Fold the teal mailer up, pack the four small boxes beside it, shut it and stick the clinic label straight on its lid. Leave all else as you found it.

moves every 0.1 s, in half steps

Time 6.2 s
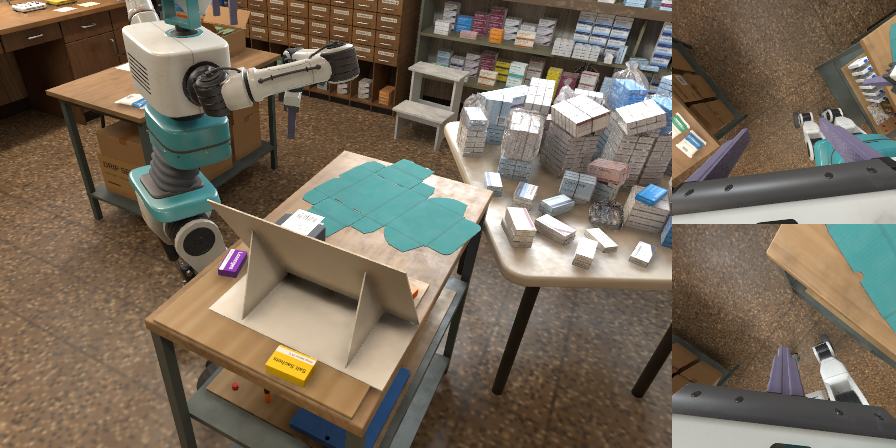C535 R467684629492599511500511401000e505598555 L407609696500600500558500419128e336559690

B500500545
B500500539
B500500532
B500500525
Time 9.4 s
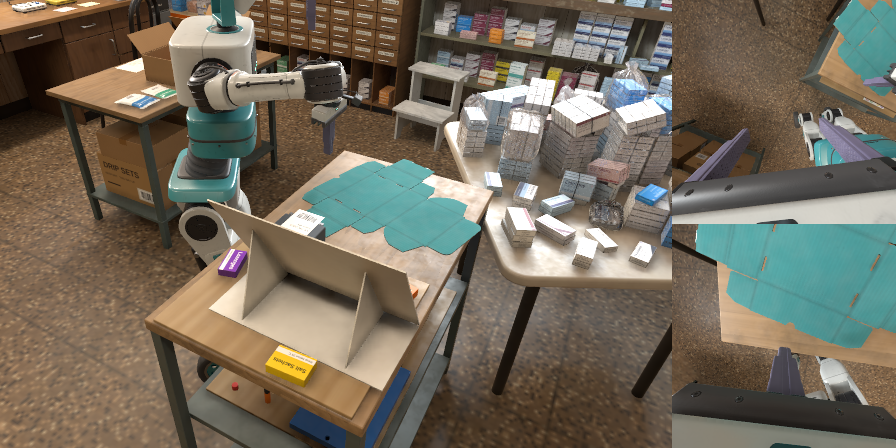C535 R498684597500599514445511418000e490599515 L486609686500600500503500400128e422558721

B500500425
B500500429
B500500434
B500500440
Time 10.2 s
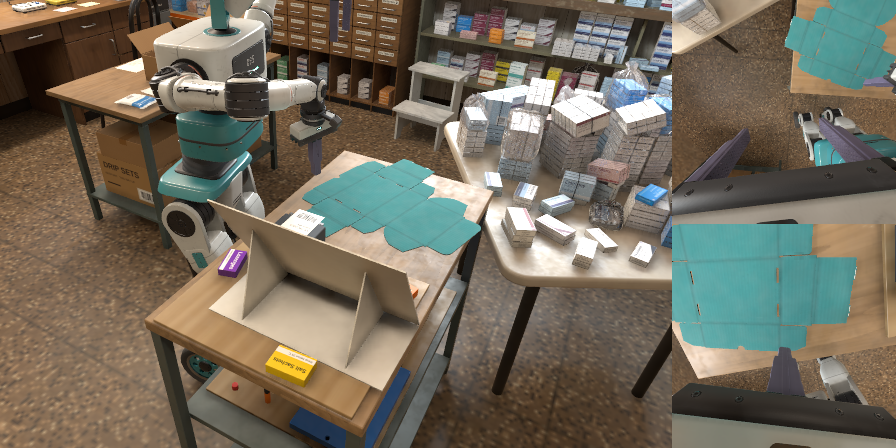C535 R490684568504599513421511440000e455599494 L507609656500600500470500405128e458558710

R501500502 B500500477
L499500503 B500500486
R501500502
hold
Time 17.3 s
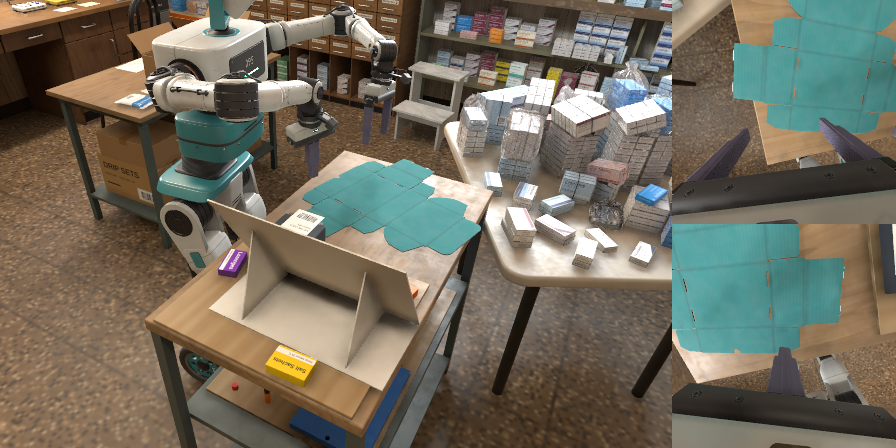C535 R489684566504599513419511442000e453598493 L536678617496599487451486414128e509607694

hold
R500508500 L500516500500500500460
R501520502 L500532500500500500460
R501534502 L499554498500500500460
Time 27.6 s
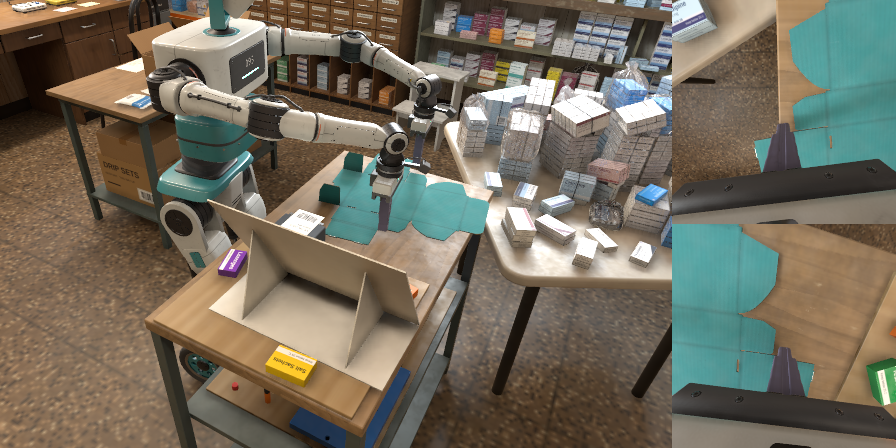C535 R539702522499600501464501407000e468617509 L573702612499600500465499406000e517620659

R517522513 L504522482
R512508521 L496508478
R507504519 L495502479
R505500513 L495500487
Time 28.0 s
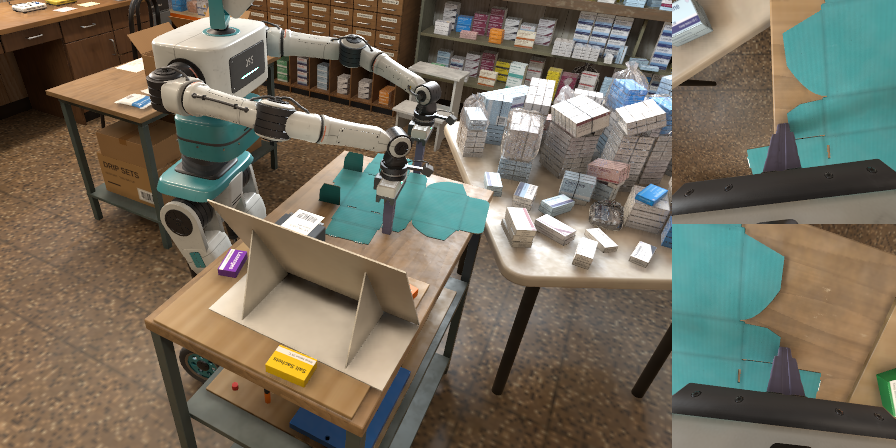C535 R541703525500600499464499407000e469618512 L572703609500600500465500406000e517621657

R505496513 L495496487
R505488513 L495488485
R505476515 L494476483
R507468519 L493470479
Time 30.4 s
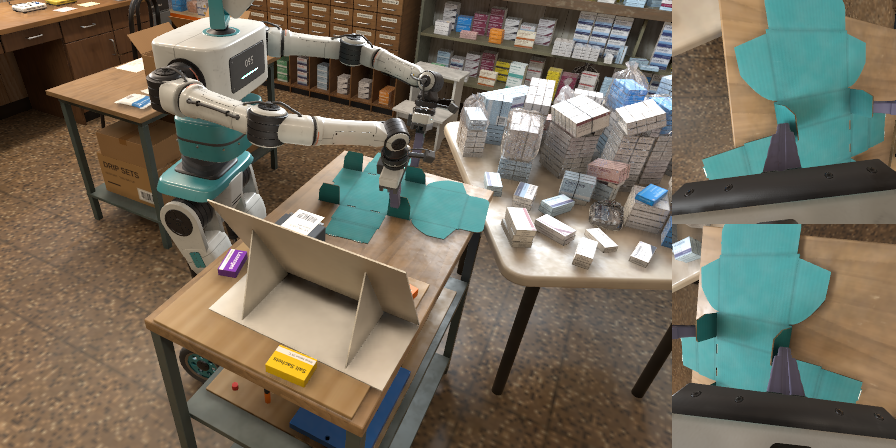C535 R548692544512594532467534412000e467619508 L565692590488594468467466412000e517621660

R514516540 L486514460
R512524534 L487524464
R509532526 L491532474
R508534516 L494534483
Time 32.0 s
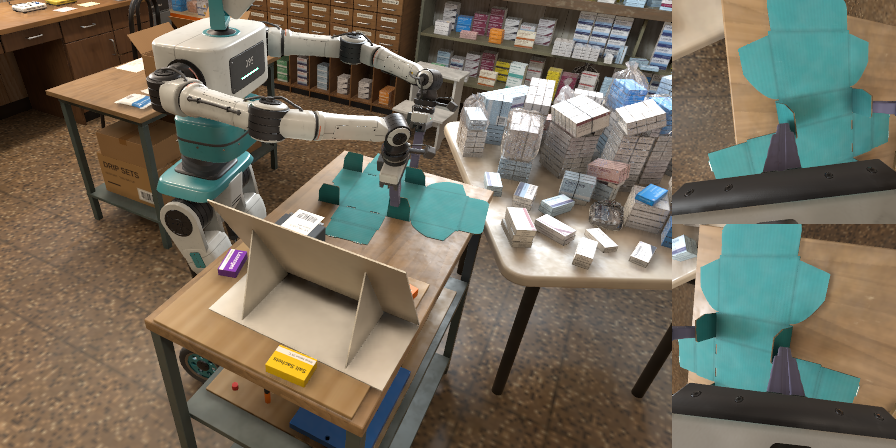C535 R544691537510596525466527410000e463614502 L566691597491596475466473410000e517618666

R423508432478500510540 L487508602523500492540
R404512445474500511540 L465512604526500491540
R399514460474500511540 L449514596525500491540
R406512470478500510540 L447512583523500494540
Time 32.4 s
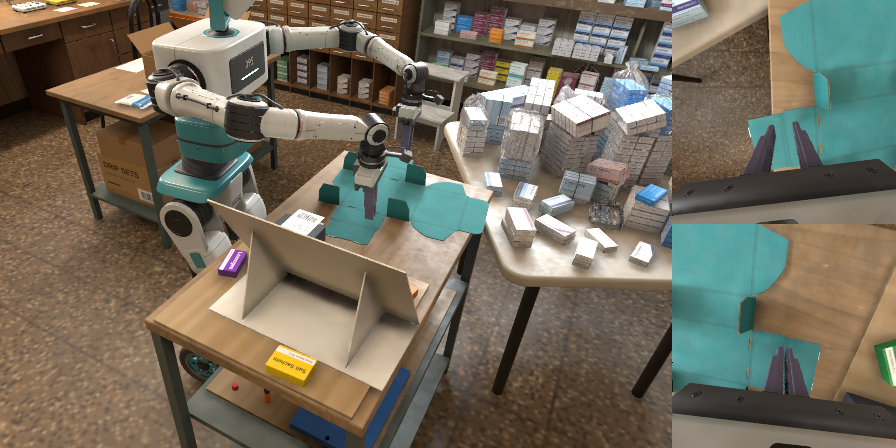C535 R526693527504600509465510407015e455609493 L560693617498600490465490407040e515614681

R432510482484500508540 L459510559518500496540
R458506489489500506540 L476506534510500499540
R483504500495500504540 L488504513506500500530
R498506505499500503535 L495506498
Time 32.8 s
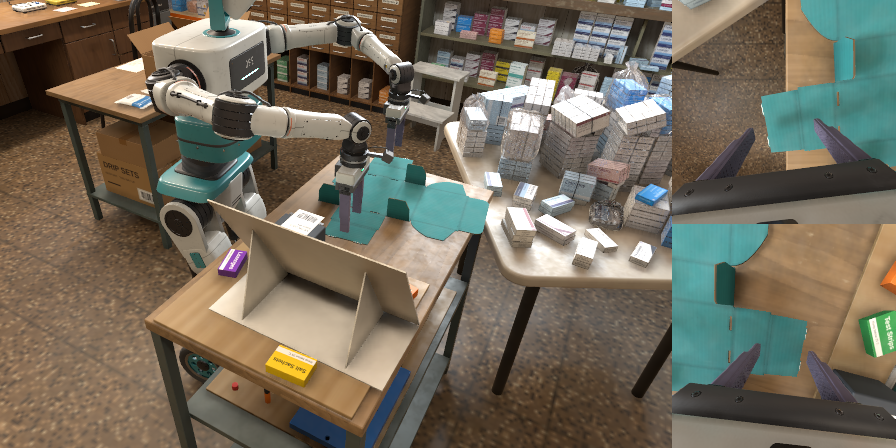C535 R516694525500600500464500407105e452607490 L553695625500600500465500406110e513613687

R502526506 L497524492
R501544504e508514506 L498544494496500501500
R501540504504500499500 L499546496485500505500
R504524505505500496500 L499536496475500509500
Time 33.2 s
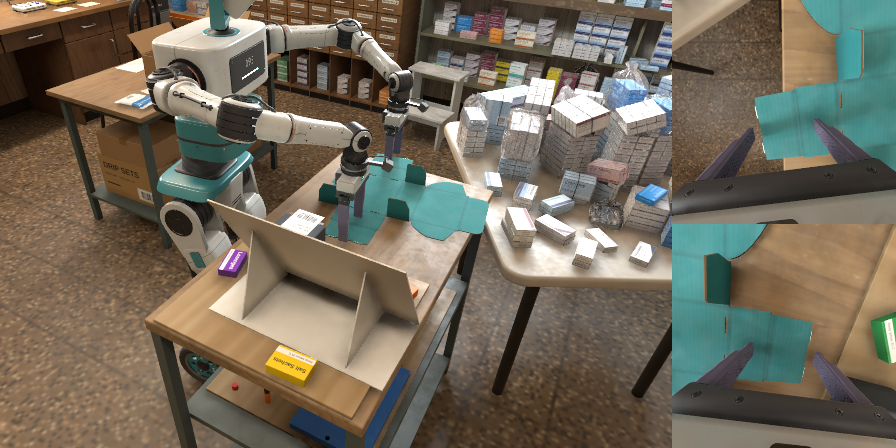C535 R516701525500600501464501407110e453610491 L553702624498600495465495406110e512616687

R504514511 L497520491483500506500
R507504519502498499500 L494506483
R507502521 L493500479502500499500
R507500519 L493498481506500498500
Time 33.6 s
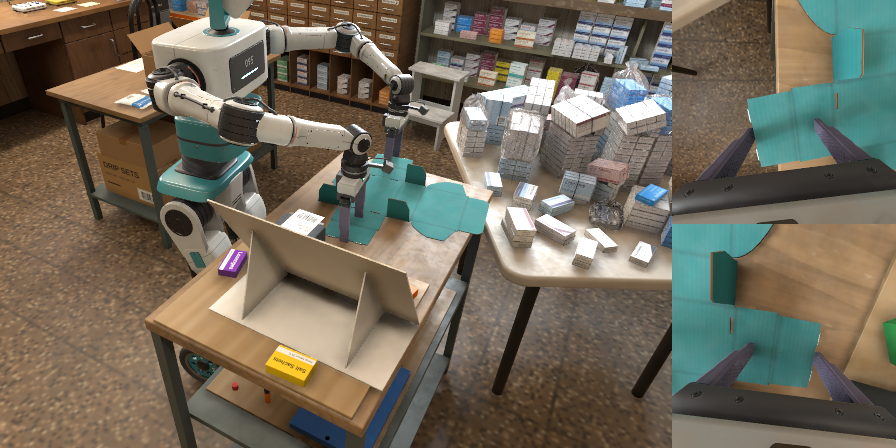C535 R517703528501600502465502406111e454611492 L552704621496599488465487407110e512619688

R505498513498500501500 L496496489509500497500
R504496511492500503500 L496494489511502496500
R505492513485500505500 L495490487519502493500
R506486517477500508500 L495486485526500491500
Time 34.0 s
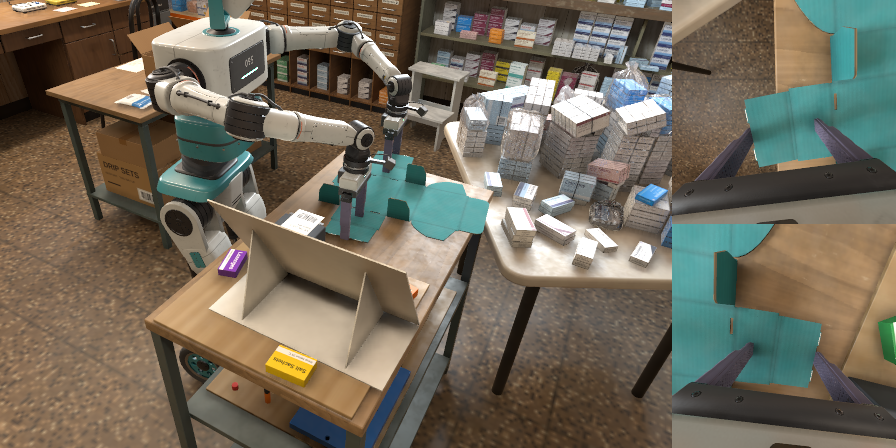C535 R517702528498600494465494407111e458609496 L552702621500600500465500406111e514616683

R507482521472500510500 L493482479530500489500
R509482525468500511500 L491482474532502489500
R511482530472500510500 L489484468530502489500
R511484530481498507500 L489484470523502492500
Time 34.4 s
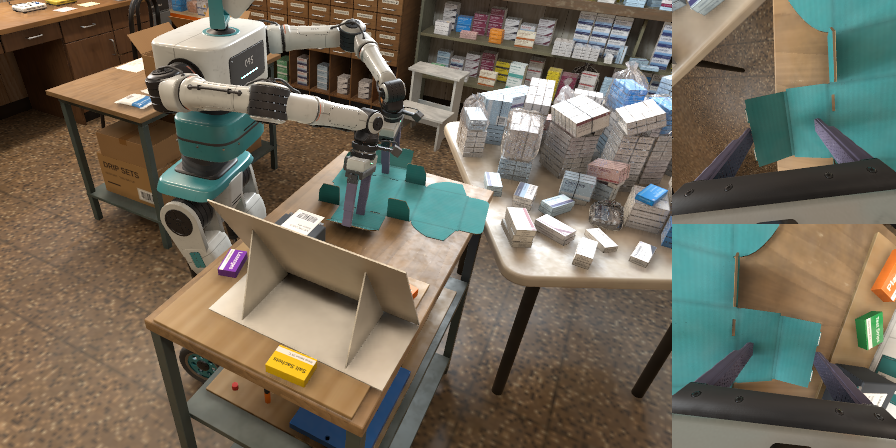C535 R518697531488595470466468412112e468606511 L551698619509596526467527410112e517612668

R501480504508498497500 L499476496498502501500
R489476470534500488460 L511468532474500509460
R476476438546500481460 L525472565459500515460e477492631
R472482427548500481460 L527482575455500516460e466502631
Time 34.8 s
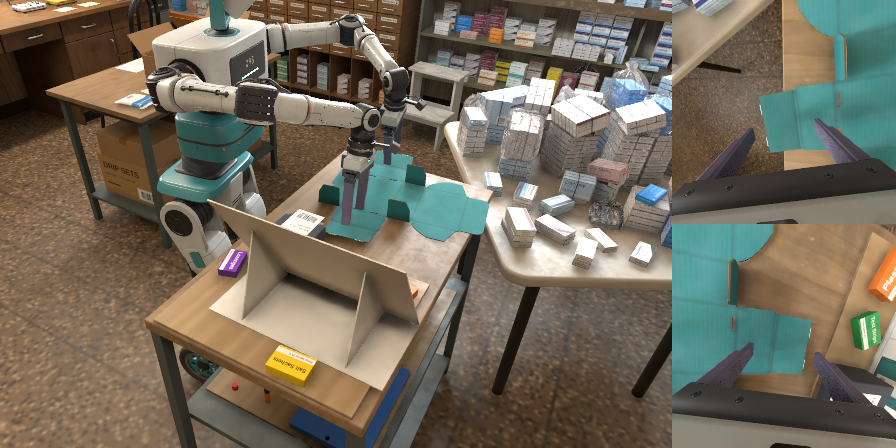C535 R515692523497600491465490407110e451604490 L554692627503600509465509407088e512610687

R483492451532500489500 L517492549470500511460e472510584
R493500481 L508498516489500504460e490506527
L503502501500500500460
R500502500498500501460 L500502500502500499461
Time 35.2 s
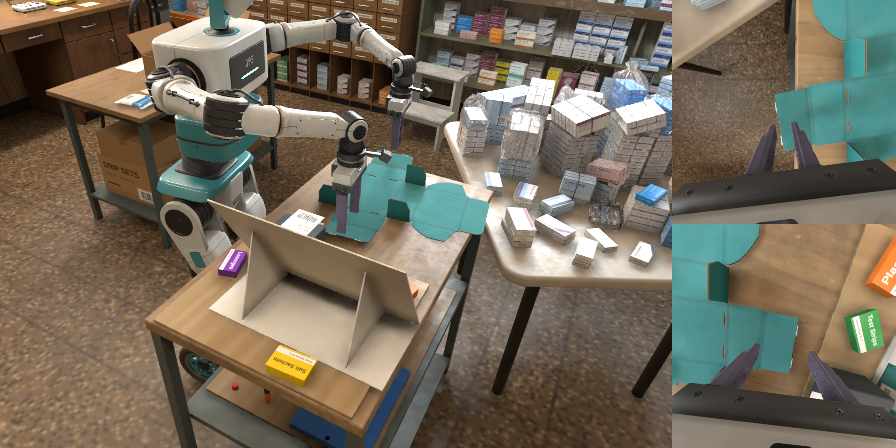C535 R514691519500600500465500406078e448605487 L556691631500600499465499406019e511610691

R500500500498500501460
R499500498500500500460 L500500500
R500500500500500500461
R500500500
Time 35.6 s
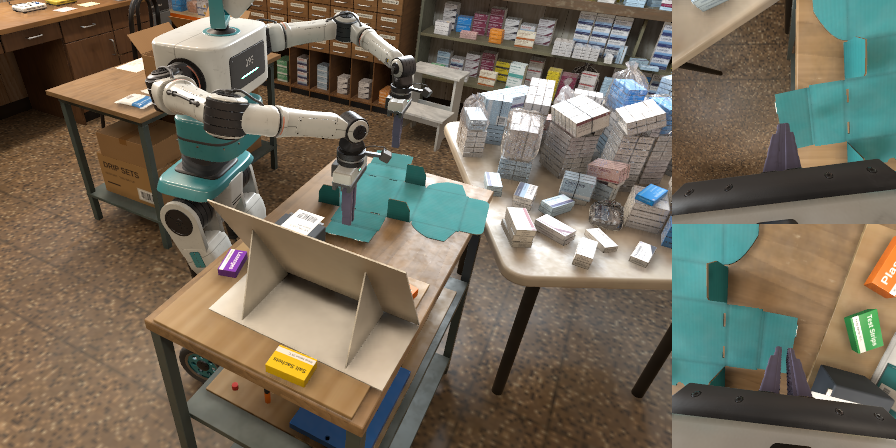C535 R513691519500600500465500406000e448605487 L556691631500600499465500406000e511610691

hold
R499500498 L501500502
R496504489 L503506509
R493510475 L507514521
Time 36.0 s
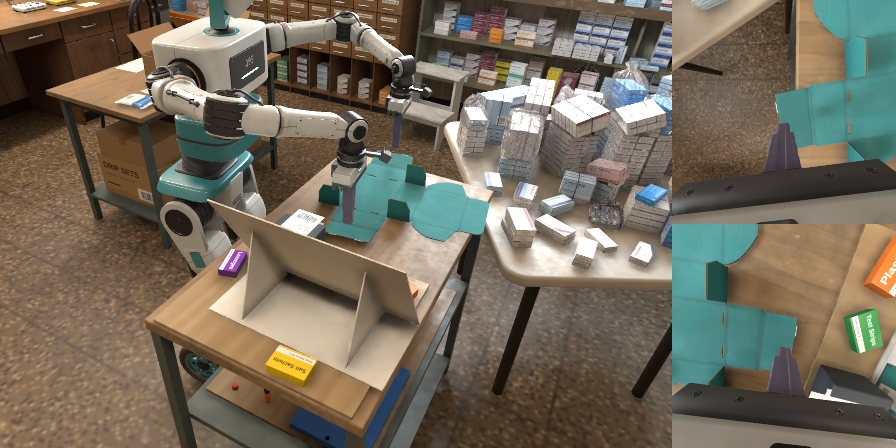C535 R513691518500600500465500406000e447605487 L556692632500600500465500406000e511611691

R487524456 L513530536
R483536447 L517544541
R490544465 L512552528
R497544491e502516499 L503548508
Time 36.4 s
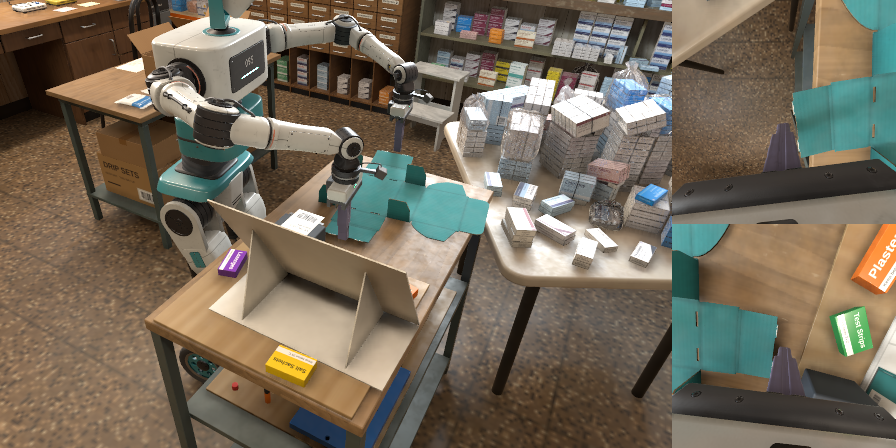C535 R510698509500600500465500406000e443609483 L559700639500600499465500406000e510615694

R501532504e511506507 L498530494
R503514509 L496512489500498500500
R506500517 L495500485
R507490521 L493492479
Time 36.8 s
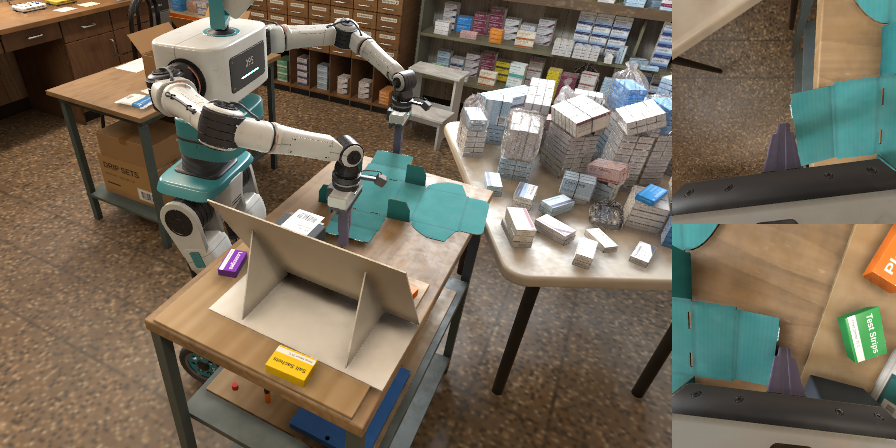C535 R511703511500600500465500406000e445610485 L558704637500600500466500406000e511616692

R507476519506500498500 L492478477494500502500
R507462519513500495500 L492466477489500504500
R511458530521500493500 L488462466479502507500
R514460540528500490500 L485466457472502510500
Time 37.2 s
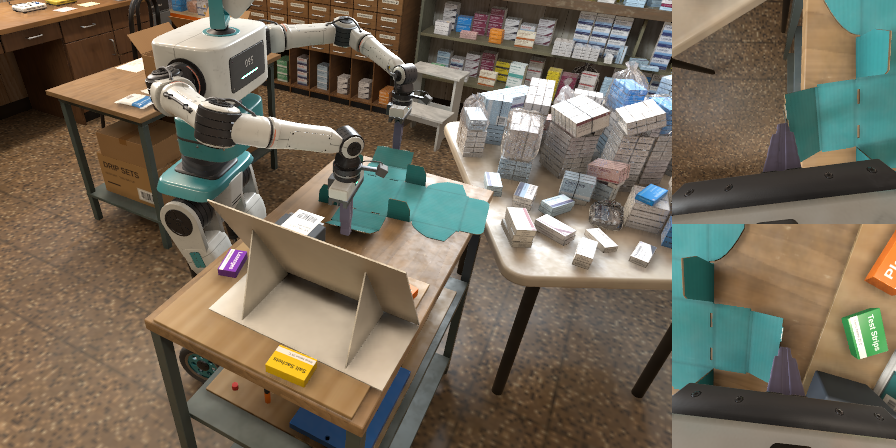C535 R513694516504599510465511407000e442608482 L556696632496599489465489407000e510615694

R518468551532498489500 L481476447468500511500
R521478558532498489500 L479484442468500511500
R522488556524500489500 L482484449476500511500
R521496552516502492500 L485484457483500506500
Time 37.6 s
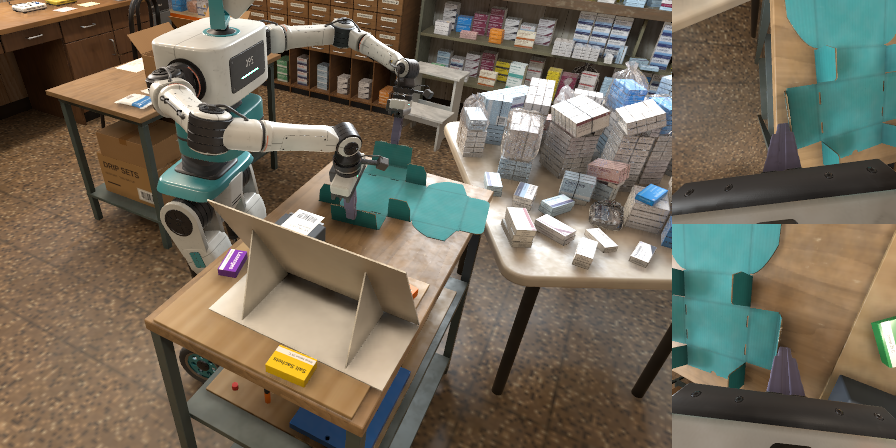C535 R516690525511595528467530411000e440611481 L553693622489595471467470411000e509617696

R520500550509500497500 L485490457e504496492
R519506548 L484496455e509492482
R516514545 L481506452
R515524541 L481516454
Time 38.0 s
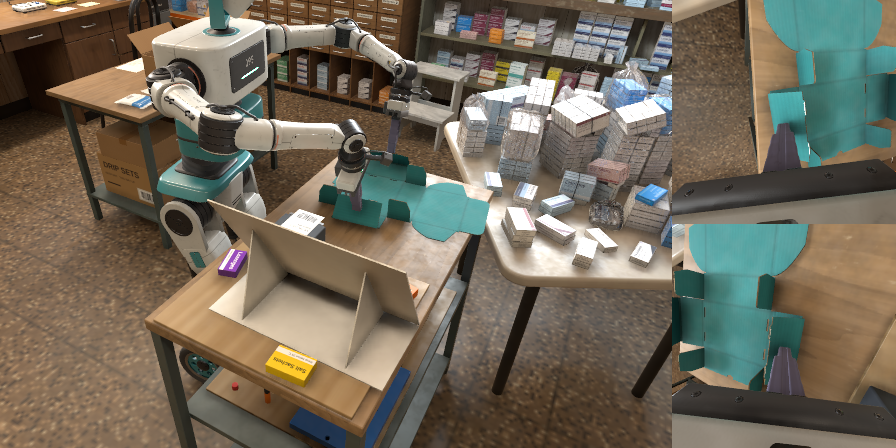C535 R520691536512594532467534412000e445612484 L549692612489594468467466412000e511617692

R513532536 L485530463
R509540526 L490538472
R507536514e515514512 L495538485
R505528507e509506507 L497528491
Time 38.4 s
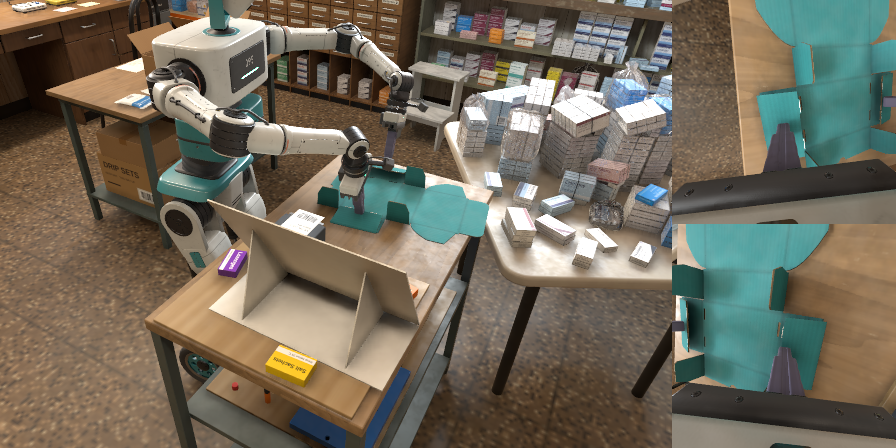C535 R523699542512594532467534412000e450616488 L546699606488594468467466412000e512620688

R501516504 L499516496
hold
hold
hold
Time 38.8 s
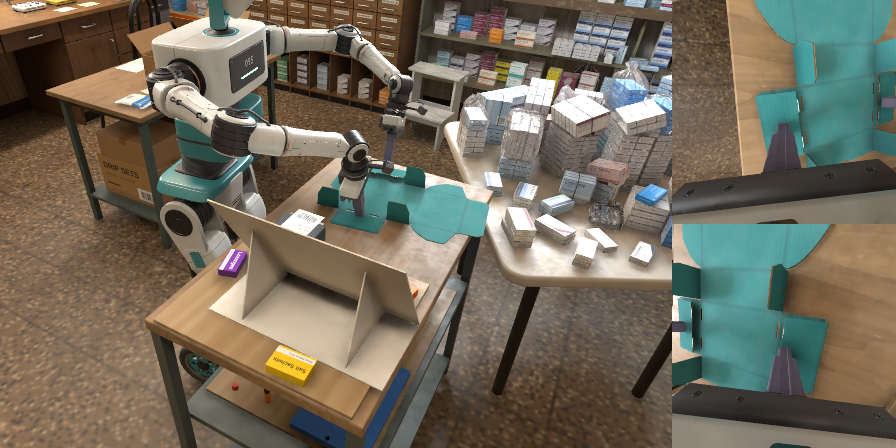C535 R523701542512594532467534412000e450616488 L546700606489594468467466412000e512621688

hold
R501502508 L500506506
R502502516 L501506515
R501504527 L500508530501498502500
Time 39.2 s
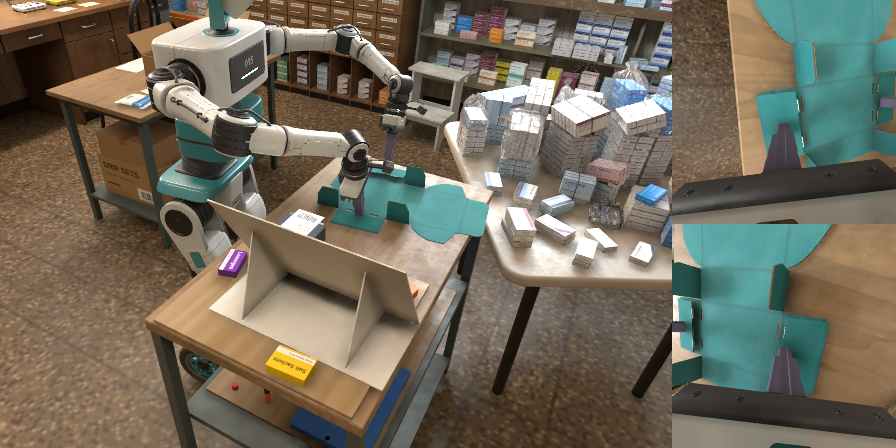C535 R523701544512594532467534412000e451616489 L546700607489594468467466412000e512621689

R502504535 L499508539
R502504531500498500500 L497508535
R501504521 L499508526
hold
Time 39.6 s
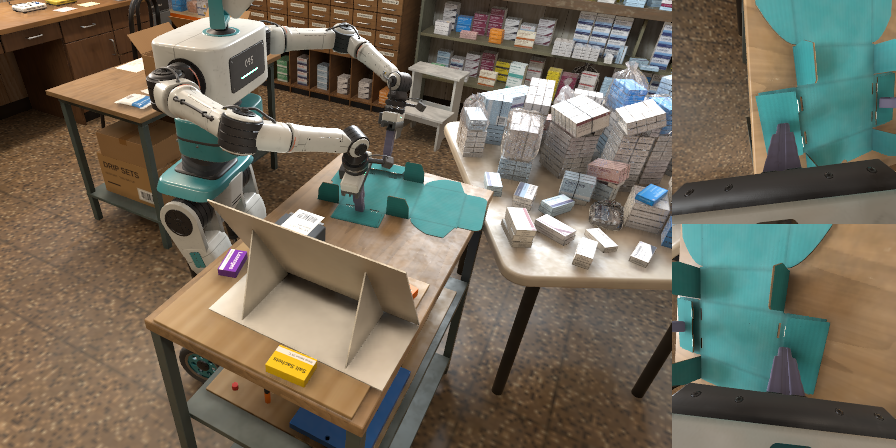C535 R523701550512594532468534411000e454616491 L546700613489594467468465412000e510621693

hold
L500508506
hold
R500500500 L500504506
R498482494 L502486512
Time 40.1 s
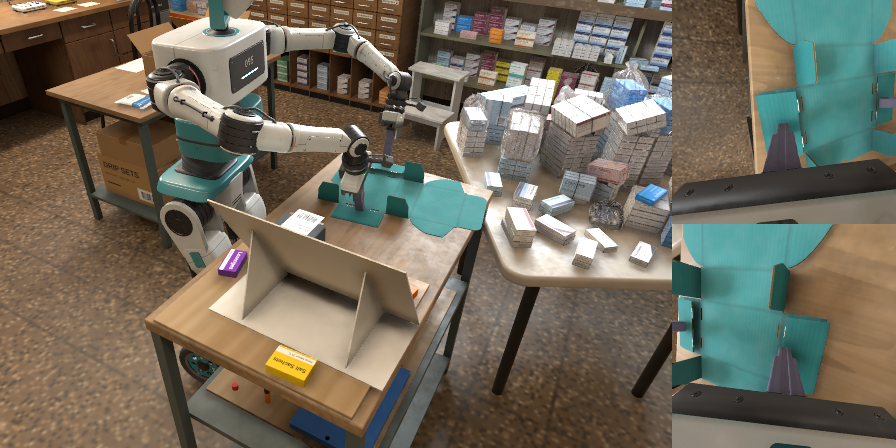C535 R523700550512594532468534412000e454616491 L546700613488594467468465412000e510621694

R495460480 L505464521
R482444443496502501500 L513446536504500499500
R469440411492502503500 L520442546508500497500
R469466413486500507500 L522466551515500495500e496470506
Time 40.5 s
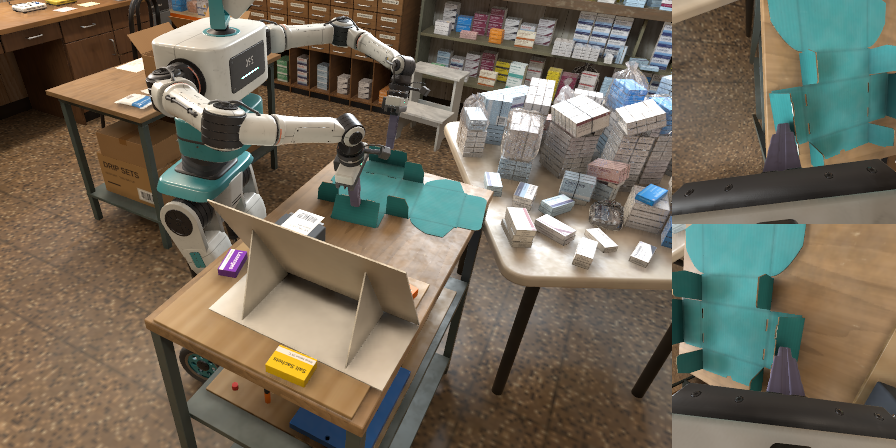C535 R518689536511595528467530411000e446610485 L550689622490595471468470410000e508616697

R476504432478500510500 L521502554525500491500
R486540454468500511500e521484518 L518538545532500489500
R491558469464500513500e544492535 L513560531534500488500
R497558486472500510500e545502537 L505558513528500490500
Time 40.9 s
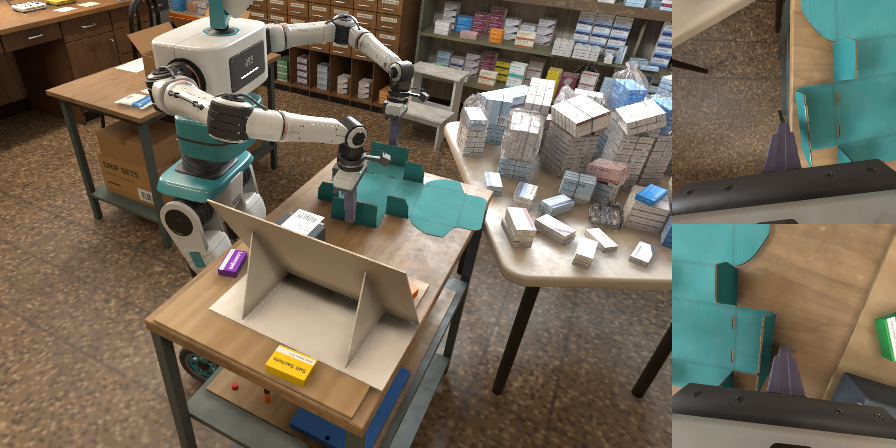C535 R515699527502600504465504406000e452608490 L553699630498600496466496406000e511614692

R501548504481500507500 L499546496519500493500
R506528517 L493528481
R509514526 L491514474
R511506530500500500500 L489506470
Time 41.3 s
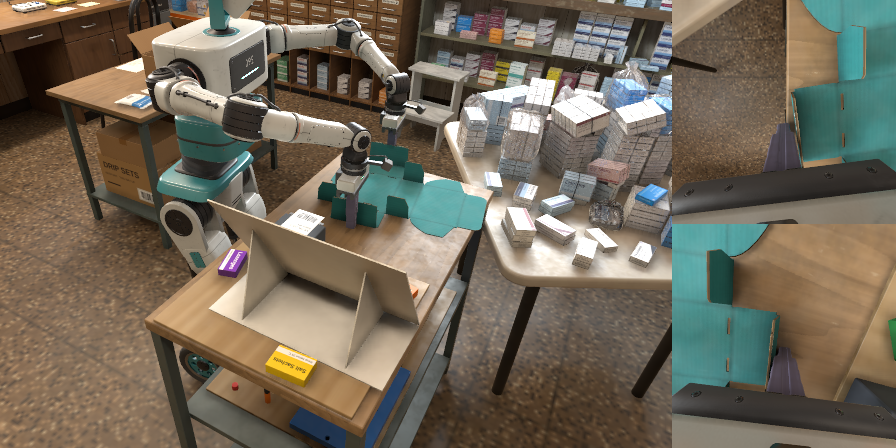C535 R517703531500600500465500406000e456609494 L551703626500600500466500406000e512615688

R511500530 L490502472
R508498523 L493498481
R507492519 L492492484
R507480519 L493480481
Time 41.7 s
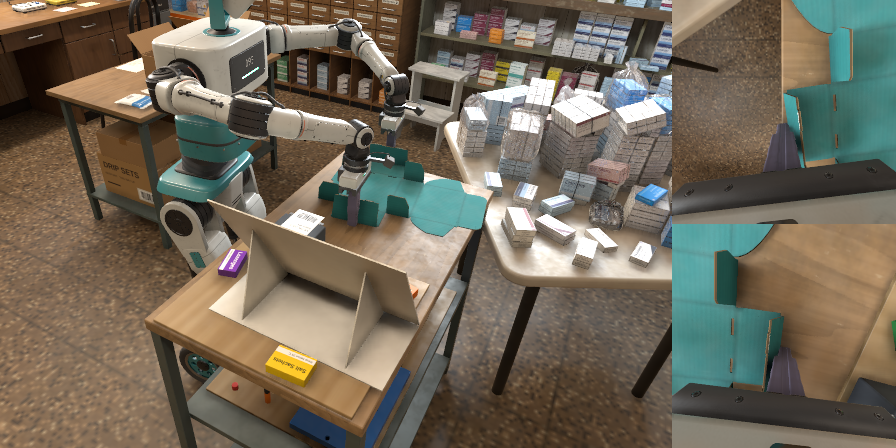C535 R517702533499600498465498406000e458609496 L551702625500600502466502406000e513615686

R507470519 L493470479
R508466523 L491466475
R508466529 L490466472
R510466535 L488468466
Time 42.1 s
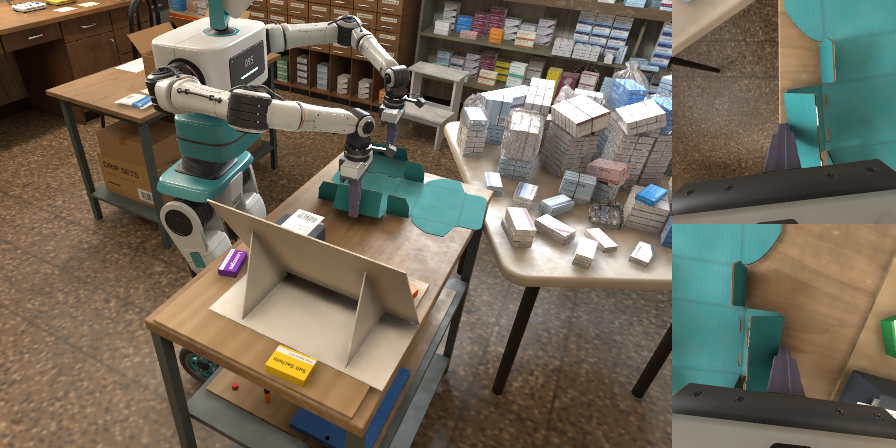C535 R518695534499600497465497406000e458606497 L550695623501600502466502406000e513612685

R511468538 L487470464
R513472544515498495500 L485472459487502505500
R516478545523500492500 L484480455477502508500
R516488545526500491500 L483488453474500509500
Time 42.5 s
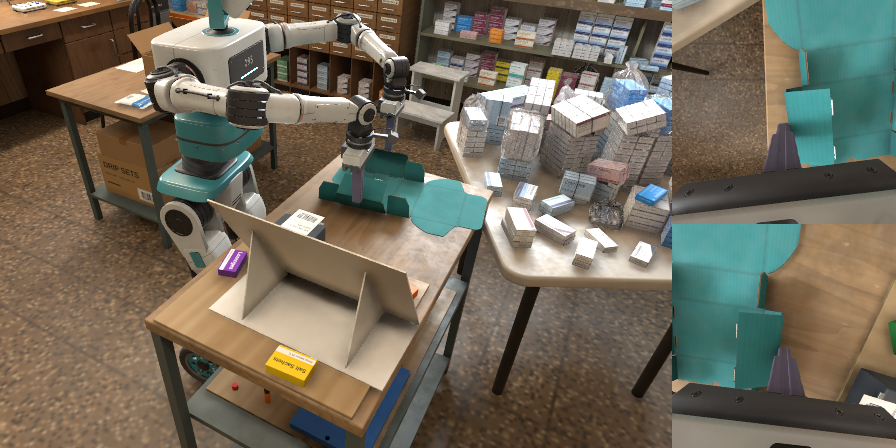C535 R521688543504599509466510407000e457605496 L547688614497599490466490406000e513611686

R514494540525500491500 L486494460475500509500
R508492523515500495500 L492492477485500505500
hold
hold
